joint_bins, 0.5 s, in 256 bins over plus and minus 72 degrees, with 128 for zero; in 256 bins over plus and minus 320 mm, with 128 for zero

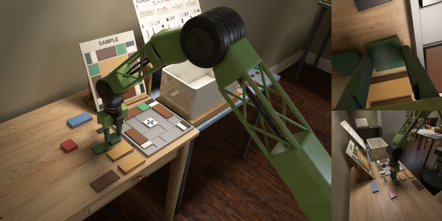R joints -4 49 89 0 42 8, 951 58 19, 0 0 -100, -8 -100 0, 45. Torso joints 533. Base. Camera 242 667 890, 48 -63 -61, -74 -66 10

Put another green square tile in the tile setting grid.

136 128 122 128 133 118 87 128 128 128 128
